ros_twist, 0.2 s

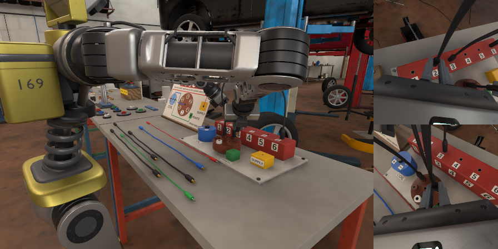R 529 -190 117, 53 46 -71, 66 -75 1, 14. L 658 -75 131, 56 -44 -71, -63 -78 -1, 14. Base. Camera -126 -638 355, 64 72 -28, 75 -67 -1

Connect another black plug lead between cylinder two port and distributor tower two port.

right_twist: {linear: {x: -0.007, y: 0.000, z: -0.031}, angular: {x: 0.01, y: 0.00, z: -0.05}}
right_gripper: {position: 0.000}
left_twist: {linear: {x: 0.001, y: -0.001, z: -0.026}, angular: {x: 0.00, y: 0.00, z: 0.00}}
left_gripper: {position: 0.000}
cmd_vel: {linear: {x: 0.000, y: 0.000}, angular: {z: 0.00}}
